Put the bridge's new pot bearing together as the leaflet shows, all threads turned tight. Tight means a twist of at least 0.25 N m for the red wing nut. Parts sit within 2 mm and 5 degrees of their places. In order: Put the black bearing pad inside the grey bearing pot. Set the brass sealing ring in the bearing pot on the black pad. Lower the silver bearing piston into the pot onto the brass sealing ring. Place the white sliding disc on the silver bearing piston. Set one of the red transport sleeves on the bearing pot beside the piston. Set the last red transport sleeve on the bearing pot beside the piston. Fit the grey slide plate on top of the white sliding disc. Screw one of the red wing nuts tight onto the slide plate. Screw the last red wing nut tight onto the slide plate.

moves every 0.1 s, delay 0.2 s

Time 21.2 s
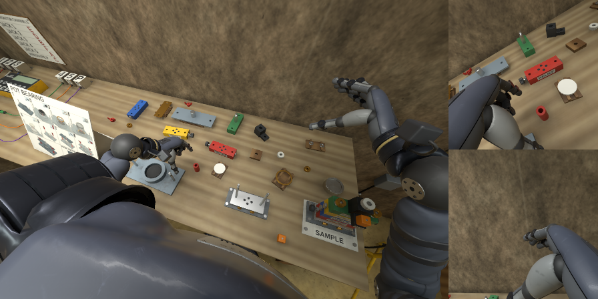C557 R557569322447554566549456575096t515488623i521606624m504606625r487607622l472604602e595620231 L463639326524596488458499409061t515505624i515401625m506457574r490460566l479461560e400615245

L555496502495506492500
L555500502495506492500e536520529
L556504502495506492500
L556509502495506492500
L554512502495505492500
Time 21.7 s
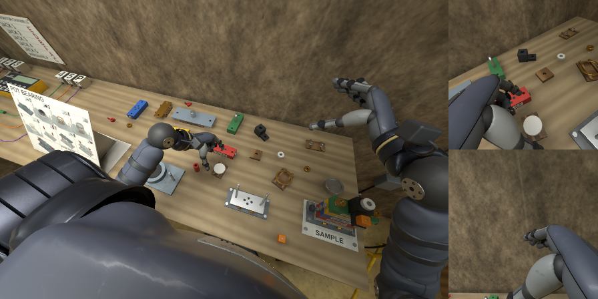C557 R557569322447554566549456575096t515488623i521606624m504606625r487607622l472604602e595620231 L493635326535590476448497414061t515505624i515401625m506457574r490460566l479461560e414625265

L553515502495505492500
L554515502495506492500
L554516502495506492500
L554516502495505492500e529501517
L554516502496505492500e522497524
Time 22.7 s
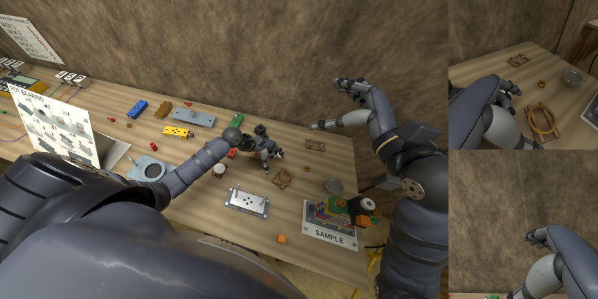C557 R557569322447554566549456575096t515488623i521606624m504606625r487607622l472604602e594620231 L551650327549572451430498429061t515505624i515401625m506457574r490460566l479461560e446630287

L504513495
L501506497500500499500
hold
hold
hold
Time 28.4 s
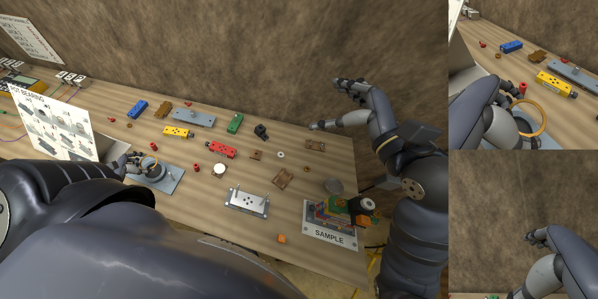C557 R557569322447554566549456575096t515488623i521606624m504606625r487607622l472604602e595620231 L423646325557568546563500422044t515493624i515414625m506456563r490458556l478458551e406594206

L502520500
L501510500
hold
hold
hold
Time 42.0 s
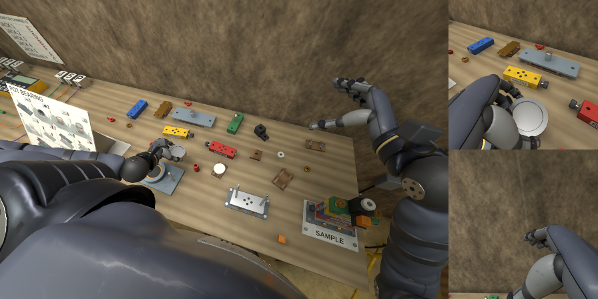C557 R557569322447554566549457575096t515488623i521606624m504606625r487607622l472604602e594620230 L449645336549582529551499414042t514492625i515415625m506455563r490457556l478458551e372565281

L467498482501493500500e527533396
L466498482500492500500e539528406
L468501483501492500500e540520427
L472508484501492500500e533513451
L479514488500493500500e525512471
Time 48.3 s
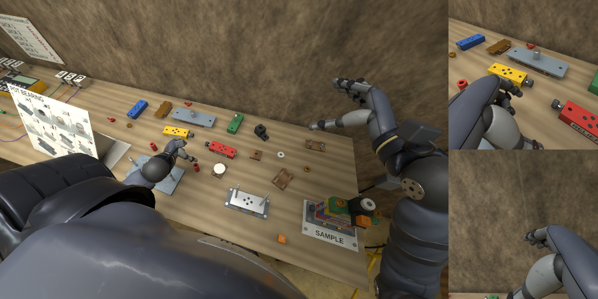C557 R557569322447554566549456575096t515488623i521606624m504606625r487607622l472604602e594620231 L464650340552579532552500415057t515502625i515405626m506456574r490460566l479461559e398613243

L539506477500506499500e520510490
L531514486501505499500e517509494
L521519495500504499500
L512517501500502499500
L505511502
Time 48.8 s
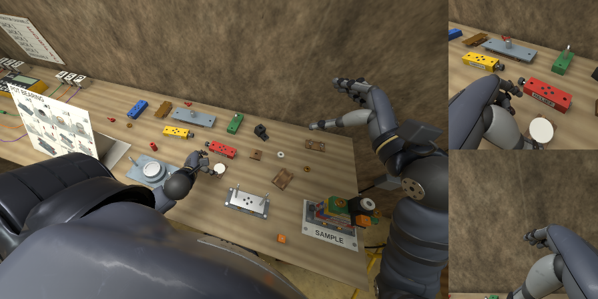C557 R557569322447553566549456575096t515488623i521606624m504606625r487607622l472604602e594620231 L485652328556578527543501410057t515502625i515405626m506456574r490460566l479461559e409619238

L502505501
hold
hold
L499500500
L501504501t500497500i500503500
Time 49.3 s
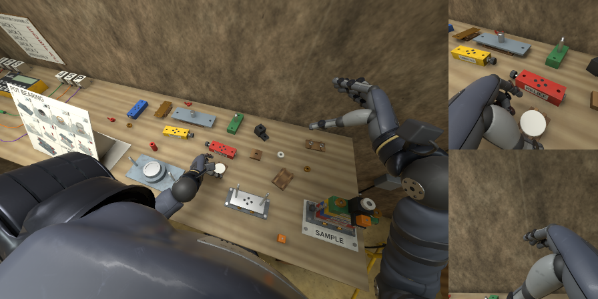C557 R557568322447553566549456575096t515488623i521606624m504606625r487607622l472604602e594620231 L489657328557578526541500409057t515502625i515405626m506456574r490460566l479461559e412621238

L504509501
L506513502i500503500
L507515503499500500500t500497500i500503500
L506514503i500503500
L505510502t500497500i500503500
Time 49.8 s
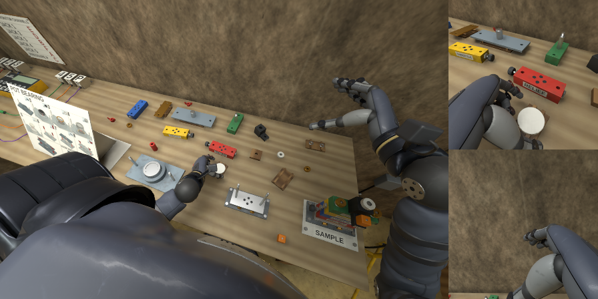C557 R557568322447554566549456575096t515488623i521606624m504606625r487607622l472604602e594620231 L491662329557578526541500409052t515499625i515408626m506456574r490460566l479461559e414622238

L502506500t500497500i500503500
L501502500i500503500
Lt500497500i500503500
Li500503500
Lt500498500i500503500
Lt500498500i500503500
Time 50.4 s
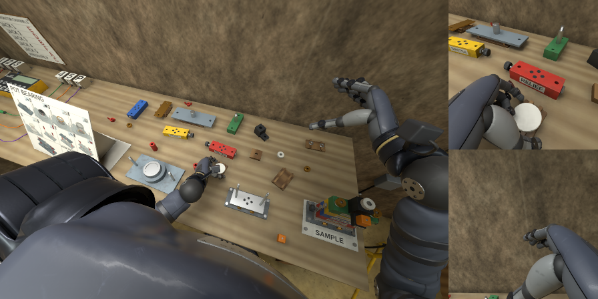C557 R557568322447553566549456575096t515488623i521606624m504606625r487607622l472604602e595620231 L492665329557578525541499409044t515494625i515414626m506456574r490460566l479461559e417624238

Lt500498500i500504500
Lt500498500
Lt500498500i500504500
Lt500497500i500505500
hold
Lt500497500i500505500
Lt500497500i500506500
Lt500496500i500506500
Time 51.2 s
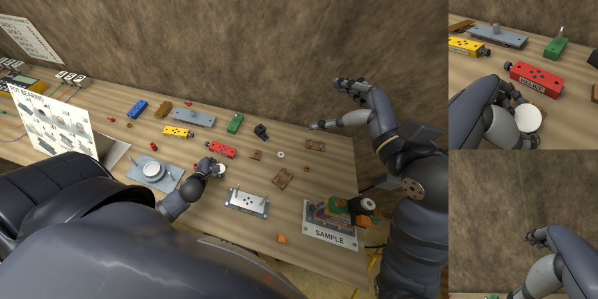C557 R557568322447554566549456575096t515488623i521606624m504606625r487607622l472604602e595620231 L492665329557578525541499409035t515489625i515423626m506456574r490460566l479461559e417624238

Lt500501500i500502500
Lt500496500i500505499m500500499r500500499
Lt500492499i500508498m500500497r500500497l501500497
hold
Lt500491499i500508499m500500497r500500497
Li501508499m500500497r500500497l500500497
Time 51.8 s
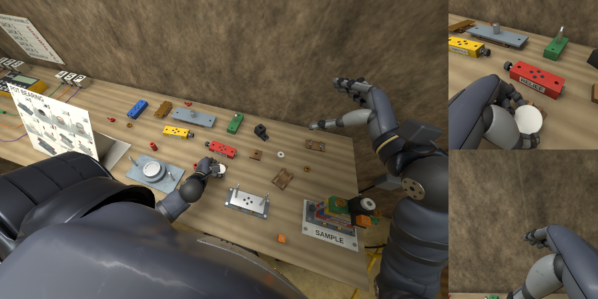C557 R557568322447554566549456575096t515488623i521606624m504606625r487607622l472604602e595620231 L492665329557578525541499409031t515488625i515428626m506456573r490460565l479461559e417624238

L500494500m500500497
L500482500m500500497r500500497e494498504
L491474499m500500497l500499498e485494504
L474473499e471485501
L459477498m500499498r500499499e460475498
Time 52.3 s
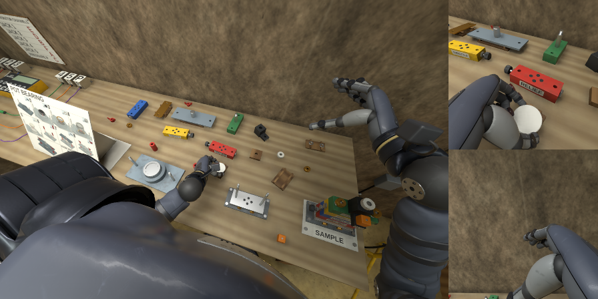C557 R557569322447553566549456575096t515488623i521606624m504606625r487607622l472604602e594620231 L492661329557578525541499409031t515487624i515428626m506456567r490460560l479461554e416624239

L452481498e455466496
L451483497500499500500r500499499l500499499e457462492
L451484497500497500500e464461488
L452484497500495500500e472462483
L452484497500493500500r499499499e479463480
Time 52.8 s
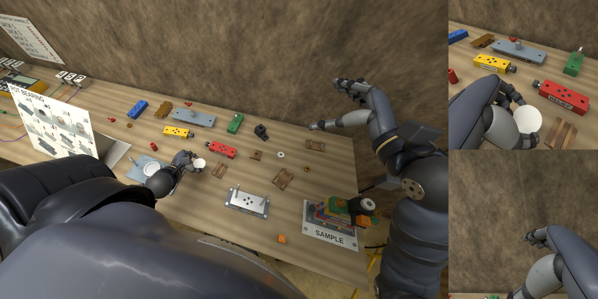C557 R557569322447554566549456575096t515488623i521606624m504606625r487607622l472604602e595620231 L470650328557578526542499409031t515487624i515428626m506455565r490459558l478459553e397610237

L451485497501491500500e484464478
L451485497501491500500e488464477
L451485497500491500500e495468474
L451485497500491500500e515485461
L453491497500491501500e528501458
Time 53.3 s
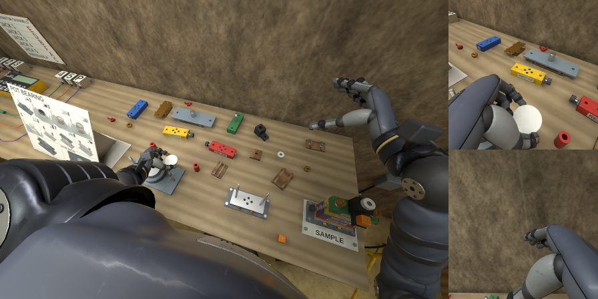C557 R557568322447553566549456575096t515488623i521606624m504606625r487607622l472604602e595620231 L444641327553578533554499416031t515487624i515428626m506455565r490458557l478459552e385589227

L457503496500491501500e527506469
L467517497500491500500e524513481
L483529499500492500500e531528487
L496531500500494500500e531532492
L501524500e519520498
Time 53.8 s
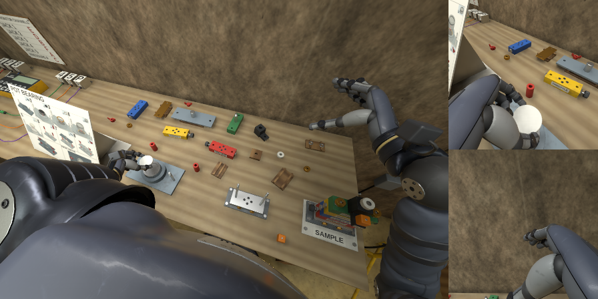C557 R557569322447554566549456575096t515488623i521606624m504606625r487607622l472604602e595620231 L422645325547578542567499426031t515487624i515428626m506455565r490458557l478459552e398591210

L501515500e506508502
Le500502502
L500502500500499500500
hold
hold
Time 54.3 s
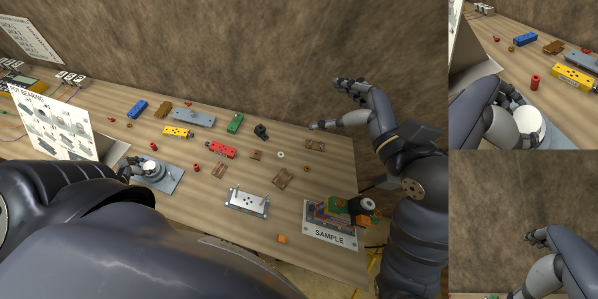C557 R557568322447554566549456575096t515488623i521606624m504606625r487607622l472604602e595620231 L422652326546578543569499428031t515487624i515428626m506455565r490458557l478459552e403596210

L501501500
L501503499
L501505499
L500506500
L500505500
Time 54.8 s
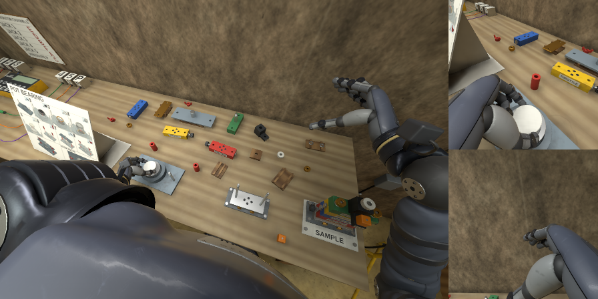C557 R557568322447554566549456575096t515488623i521606624m504606625r487607622l472604602e595620231 L422653325545578543570499428031t515487624i515428626m506455565r490458557l478459552e404597209

L500503500
L500501500
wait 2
Lt500496500i500504500
Lt499500500i499500500
Lt500502500i500498500
Lt500503500i500497500
Lt500503500i500496500
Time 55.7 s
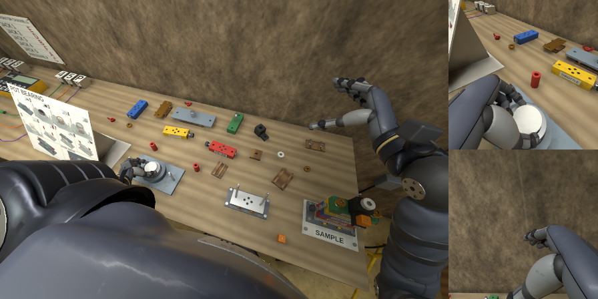C557 R557568322447553566549456575096t515488623i521606624m504606625r487607622l472604602e595620231 L422654325545578543570499428032t515488625i515427626m506455565r490458557l478459552e405598210

Lt500507500i500487500m500501502r500500502l500500502
Lt500504500i500486499m500501505
Lt501500500i501490499m500500506r500501506l501503503
Li500499500m500500506l501502504
Lr500500503
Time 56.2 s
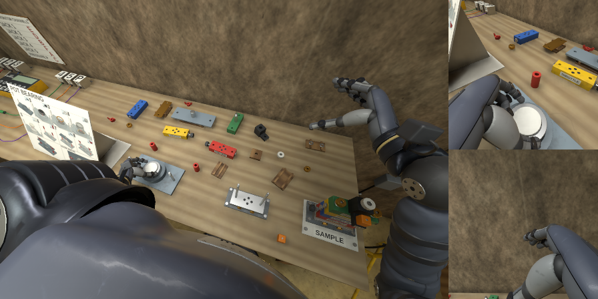C557 R557568322447554566549456575096t515488623i521606624m504606625r487607622l472604602e595620231 L422655325545578543570499428044t514494625i515415626m506456567r490458559l478459554e405598210

Lt500499500m500501503r500500502
Li500501500r500500502l500500502
L500493500
L500480500500501500500e489488500
L501466500500505501500r500501501
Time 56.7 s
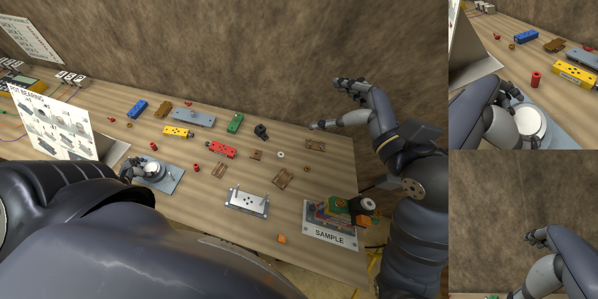C557 R557568322447554566549456575096t515488623i521606624m504606625r487607622l472604602e595620231 L422655325545578543570499428042t515492625i515414626m506457574r490459564l479461558e405598210

L504456501499512501500l501500501e468466507
L515463503499517501500e478480509
L534484506500519502500e495508512
L548503507500520502500e502526518
L553511508499520502500
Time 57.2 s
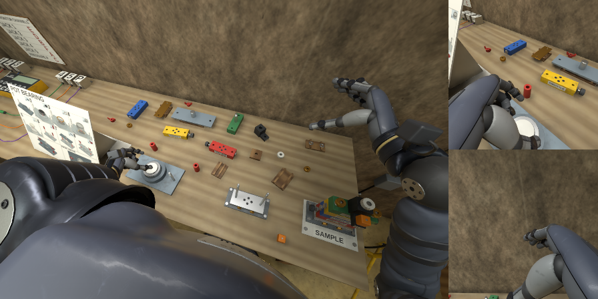C557 R557569322447553566549456575096t515488623i521606624m504606625r487607622l472604602e595620231 L425638326550579535558499419042t515492625i515415626m506457574r490460566l479461560e395587212

L552514508499520501500
L551515507500520501500
L546518506500518501500
L536521505499516502500
L524522503499512501500
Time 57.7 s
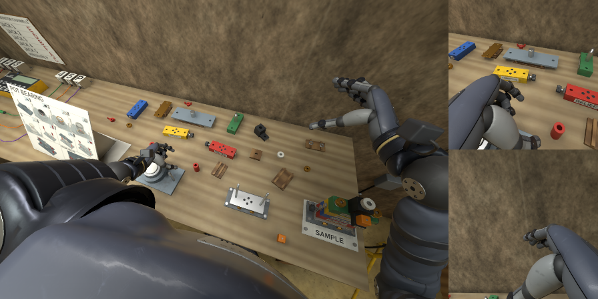C557 R557568322447554566549456575096t515488623i521606624m504606625r487607622l472604602e595620231 L452643329557581515526500403042t515492625i515415626m506457574r490460566l479461560e392599227

L514519502500507500500
L506514501
L502507500500501500500
hold
hold
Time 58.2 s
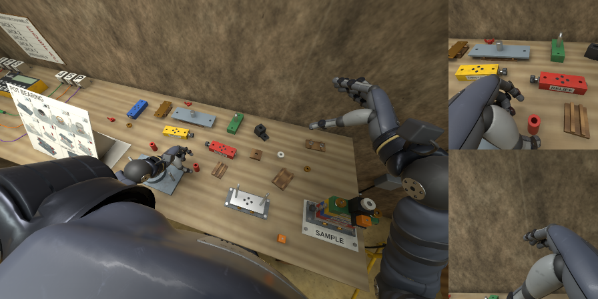C557 R557568322447554566549456575096t515488623i521606624m504606625r487607622l472604602e595620231 L464653330557582504507500400042t515492625i515415626m506457574r490460566l479461560e391605238

hold
L502506499t500496500i500504500
L505512499500499500500
L507515500i500504500
L507514500t500497500i500505500
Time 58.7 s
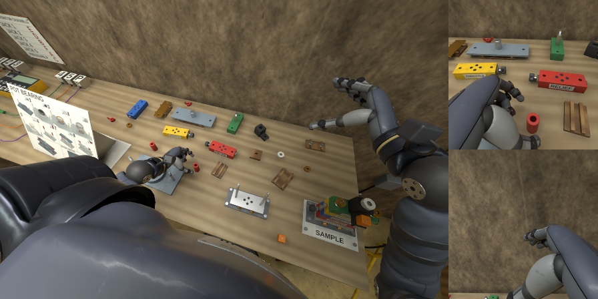C557 R557568322447554566549456575096t515488623i521606624m504606625r487607622l472604602e595620231 L465655330557582504507500400039t515490625i515417626m506457574r490460566l479461560e391605239

L505511500t500497500i500505500
L504508500t500497500i500505500
Lt500496500i500506500
Lt500496500i500506500
Lt500496500i500506500
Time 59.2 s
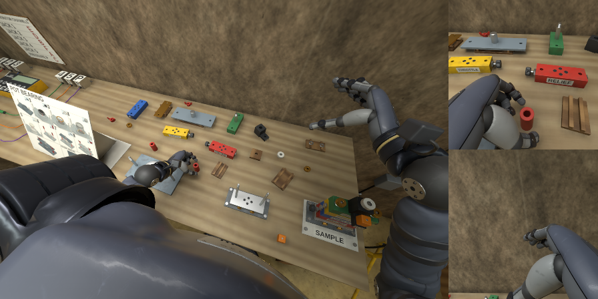C557 R557568322447554566549456575096t515488623i521606624m504606625r487607622l472604602e595620231 L467661330557582504508500400031t515486625i515424626m506457574r490460566l479461560e396609238

Lt500496500i500506500
Lt500495500i500506500
Lt500495500i500506500
Lt500495500i500506500
Lt500495500i500506500
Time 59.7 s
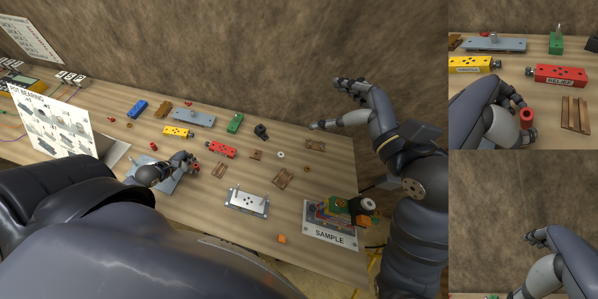C557 R557568322447554566549456575096t515488623i521606624m504606625r487607622l472604602e595620231 L467661330557582504508500400020t515479625i515433626m506457574r490460566l479461560e396610238

Lt500495500i500501500
Lt500495500
Lt500497499i501505499
Lt500493498i501511497m500500499r500500499l500499499
Lt501488496i502516495m500500497r500500497l500500497
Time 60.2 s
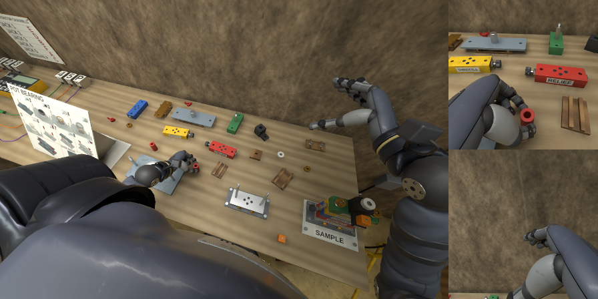C557 R557568322447554566549456575096t515488623i521606624m504606625r487607622l472604602e595620231 L467661330557582504508500400012t515473625i515436626m506457574r490460566l479461560e396610238

Lt501485496i502516495l501500497
L500500500m500500497r500500497l501500497
Lt501485496m500500497r500500497l501499497
L500498500m500500497
L500487500500501500500i502514495m500500497r500500497l500500498
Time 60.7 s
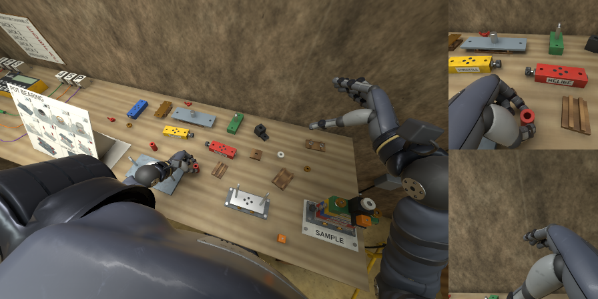C557 R557568322447554566549456575096t515488623i521606624m504606625r487607622l472604602e595620231 L467661330557582505508500400010t515473624i516440626m507456570r490460562l479461556e396610238

L498474499500502500500m500500497r500499497l500500498
L489463495500507500500
L480457491500512500500t502485496m500500497r500499498l500499498
L475456487500515500500
L474459486499514500500e461428513
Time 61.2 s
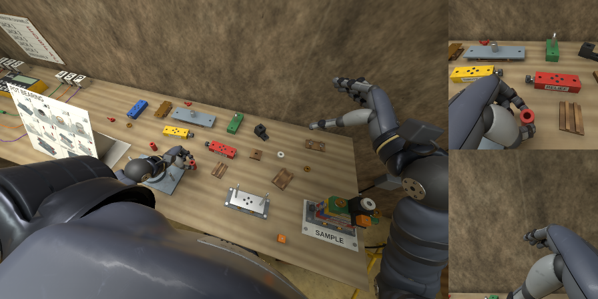C557 R557568322447553566549456575096t515488623i521606624m504606625r487607622l472604602e594620231 L464649328557582501501500400010t515473624i516440626m507456567r490459558l479460553e389604240

L477463488499513500500m500499498r500499499l500499499e486460489
L480467490500511500500e504492472
L481472489500511499500e510505470
L478481487500513499500r499499499e510506477
L479493489500514499500e510512484
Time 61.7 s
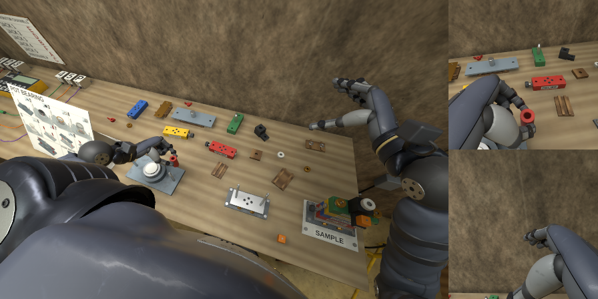C557 R557569322447553566549456575096t515488623i521606624m504606625r487607622l472604602e594620231 L452630322555582487478500403011t515473624i516440626m507455563r490458557l478459551e375579240

L487514494500513500500e513526494
L497527499500510500500e516534502
L501526501500506500500e516531502
L501517500500503500500e514523499
L500508499e508512499
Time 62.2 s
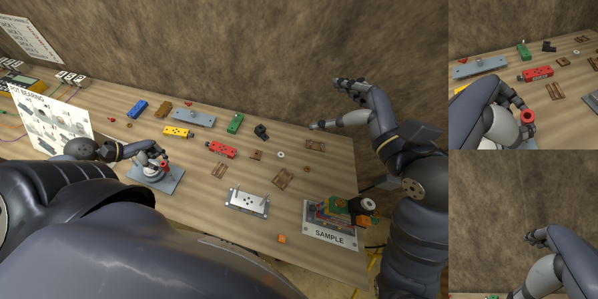C557 R557569322447554566549456575096t515488623i521606624m504606625r487607622l472604602e595620231 L445634318552582476458500409011t515473624i516440626m507455563r490458556l478458551e382589233

hold
hold
hold
L500502501e504505500
L501505500e508510499
